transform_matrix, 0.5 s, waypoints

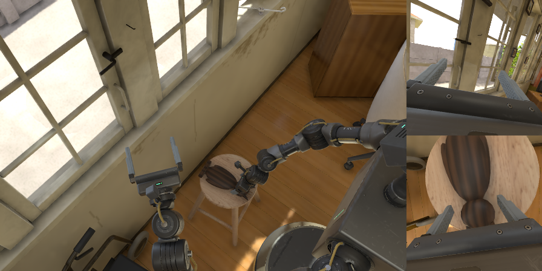R 524 -72 499, 38 4 -93, 11 -99 0, 93. L 643 289 1269, 76 -60 26, -62 -79 0, 110. Camera 252 579 2117, 30 -41 -86, -80 -60 0
right matrix: 0.920 0.105 0.377 0.524 0.099 -0.994 0.037 -0.072 0.379 0.003 -0.925 0.499; gripper: 0.093
left matrix: -0.204 -0.617 0.760 0.643 0.157 -0.787 -0.596 0.289 0.966 -0.002 0.258 1.269; gripper: 0.110

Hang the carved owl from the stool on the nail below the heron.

right matrix: 0.920 0.106 0.378 0.537 0.100 -0.994 0.037 -0.071 0.380 0.003 -0.925 0.466; gripper: 0.090
left matrix: -0.204 -0.617 0.760 0.643 0.157 -0.787 -0.596 0.289 0.966 -0.002 0.258 1.268
